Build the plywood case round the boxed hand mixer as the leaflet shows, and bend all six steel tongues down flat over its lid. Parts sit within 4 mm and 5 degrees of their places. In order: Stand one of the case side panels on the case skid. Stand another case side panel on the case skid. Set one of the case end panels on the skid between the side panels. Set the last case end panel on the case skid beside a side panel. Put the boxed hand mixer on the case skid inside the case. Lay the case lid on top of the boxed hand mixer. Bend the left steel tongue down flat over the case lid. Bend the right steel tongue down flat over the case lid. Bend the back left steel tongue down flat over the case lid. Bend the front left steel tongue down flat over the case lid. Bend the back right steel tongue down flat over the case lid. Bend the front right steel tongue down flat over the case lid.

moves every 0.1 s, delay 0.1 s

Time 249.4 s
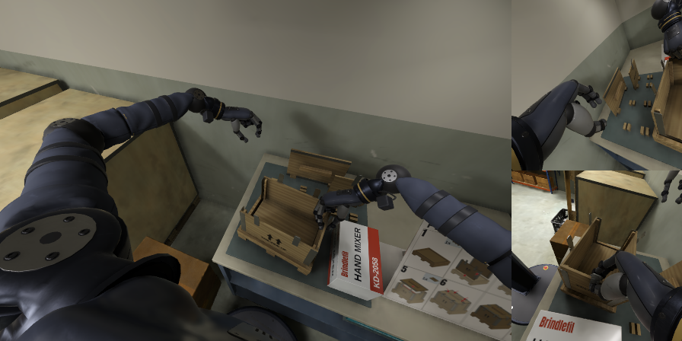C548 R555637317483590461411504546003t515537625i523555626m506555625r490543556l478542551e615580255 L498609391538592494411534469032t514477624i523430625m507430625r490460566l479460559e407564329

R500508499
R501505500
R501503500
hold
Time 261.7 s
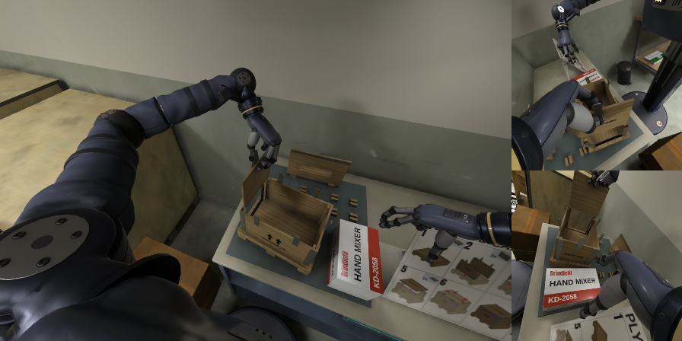C548 R595616299481598495436492577096t515488623i524601626m506606625r490540567l479539560e635566207 L504597343480591463413500549003t515466624i524449625m506448625r490457556l478458551e426565339

hold
hold
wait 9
Li498505498m500506496
hold
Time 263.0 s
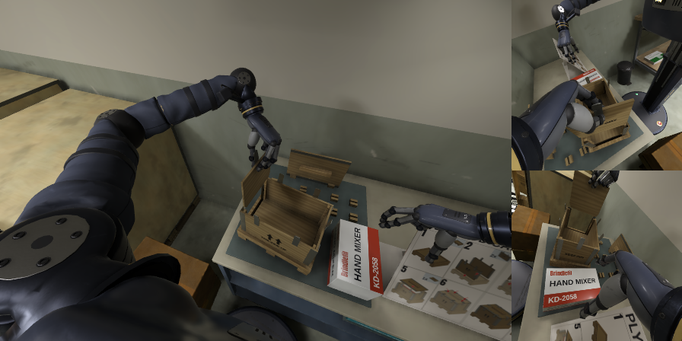C548 R595616299481598495436492577096t515488623i524601626m506606625r490540567l479539560e635566207 L504597343480591463413500549003t515466624i524449625m506448625r490457556l478458551e426565339

hold
L499502499500499499500
L498505499501499498500
L497507499501498497500
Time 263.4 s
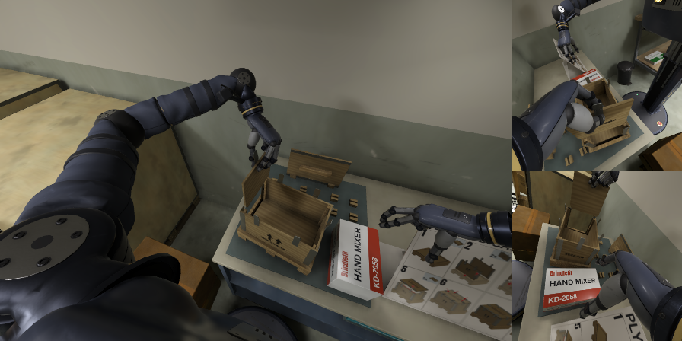C548 R595616299481598495436491577096t515488623i524601626m506606625r490540567l479539560e635566207 L504598343481591463412501548003t515466624i523448625m507448625r490457556l478458551e424565338

L496507499502498496500
L494505501501500497500
L492502503501502498500
L492501504500503499500
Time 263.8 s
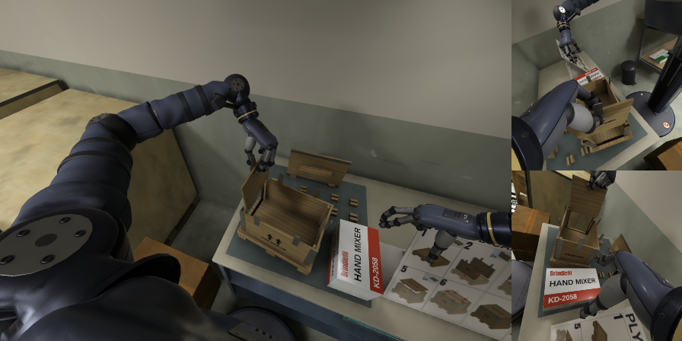C548 R595616299481598495436492577096t515488623i524601626m506606625r490540567l479539560e636566207 L502600343485592465412504547003t515466624i523448625m507448625r490457556l478458551e421566337

L493500503500503500500
L495501498500505501500
L498502494500506500500
L502504494499505501500
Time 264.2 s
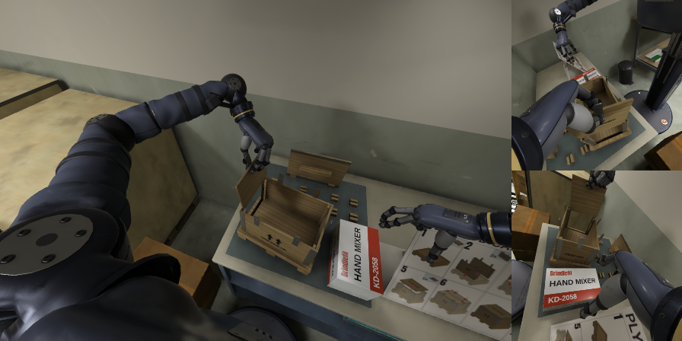C548 R595616299481598495436492577096t515488623i524601626m506606625r490540567l479539560e635566207 L499601343483593466415504553003t515466624i523448625m507448624r490457556l478458551e421566337

L504504497498503502500
L502503500497499502500
L499501502498495501500
L497501503499493501500
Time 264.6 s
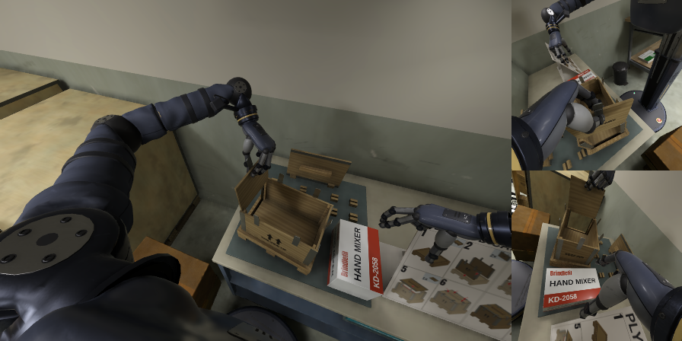C548 R595616299481598495436491577096t515488623i524601626m506606625r490540567l479539560e635566207 L500602342481591463416504554003t515466624i523448625m507448624r490457556l478458551e422567337

L496500502500492500500
L496499502500491500500
L496500502500491500500
L498502503500493500500
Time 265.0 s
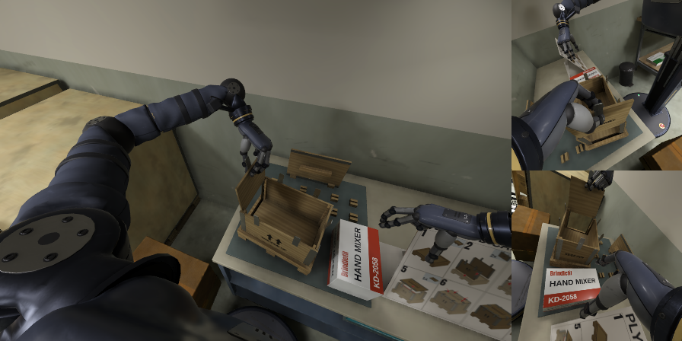C548 R595616299481598495436492577096t515488623i524601626m506606625r490540567l479539560e635566207 L499602343485591461410504543003t515467624i523449625m507448625r490457556l478458551e418567335

L500504504499496500500
L502506504498499501500t502489497i500504499m499506497
L504507504498502501500
L505506503498503501500
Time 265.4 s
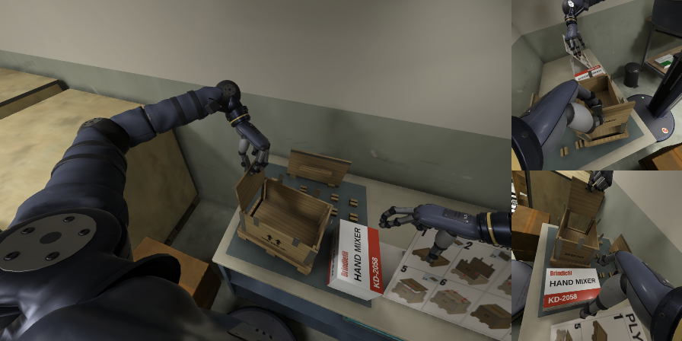C548 R595616299481598495436492577096t515488623i524601626m506606625r490540567l479539560e635566207 L499605345486590458408504539003t515466624i524449625m506447625r490457556l478458551e420568335

L504505502
hold
L500500500
hold
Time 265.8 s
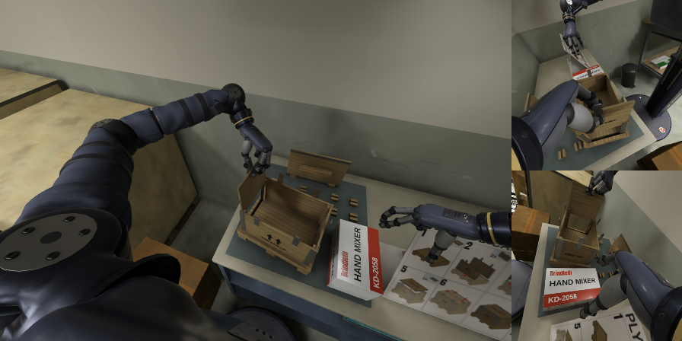C548 R595616299481598495436492577096t515488623i524601626m506606625r490540567l479539560e635566207 L500606346485589457409504541003t515466624i524449626m506447625r490457556l478458551e421569336

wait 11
Lt503489497i498505498
hold
hold
hold
hold
hold
hold
hold
L500502500500500501500
L501505500499501502500
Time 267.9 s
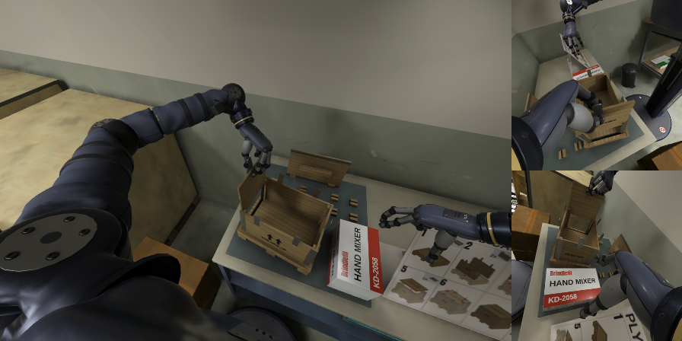C548 R595616299481598495436492577096t515488623i524601626m506606625r490540567l479539560e635566207 L500607346484589458409503541003t515466624i524449625m506447625r490457556l478458551e422569336

L502510500499501502500
L503515501499500502500
L502521500499500502500e505504501
L501526499499500502500
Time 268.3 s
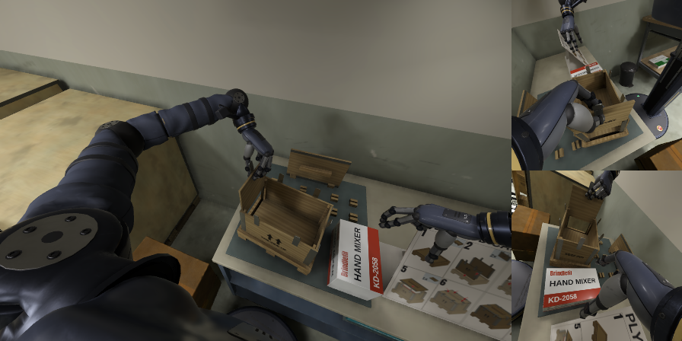C548 R595616299481598495436491577096t515488623i524601626m506606625r490540567l479539560e635566207 L501613346481588456409501542003t515466624i524449625m506447625r490457556l478458551e424571337

L501530500500500501500
L500533500
L500532500
L500530500
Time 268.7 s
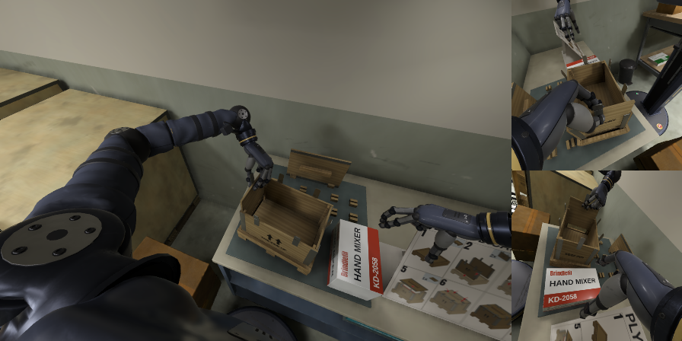C548 R595616299481598495436492577096t515488623i524601626m506606625r490540567l479539560e635566207 L501627346480587456409501542003t515466624i524449625m506448625r490457556l478458551e426576336

L499525500
L500519500
L500514500
L500512500
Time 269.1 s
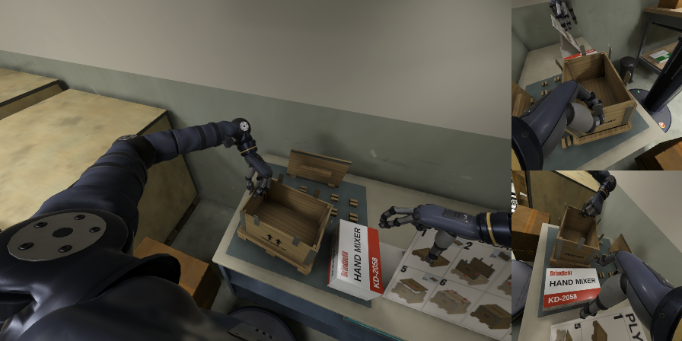C548 R595616299481598495436492577096t515488623i524601626m506606625r490540567l479539560e635566207 L501636346480587456409501542003t515466624i524449625m506447625r490457556l478458551e428580335

L500508500
L500505499e501499501
hold
L499503500
